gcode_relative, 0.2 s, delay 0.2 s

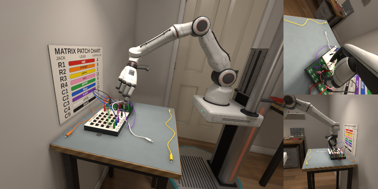R 691 100 103, 31 -3 -95, -15 99 -8, 47, tips 21 19 177, 21 113 178, 9 62 106, -14 57 94, -30 56 84. Base. Camera 587 861 413, 0 -94 -34, -100 -3 9

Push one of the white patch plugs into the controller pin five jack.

G91 G1 X1.6 Y-1.6 Z0.5 A-1.2 B3.8 C-7.6 S46.6
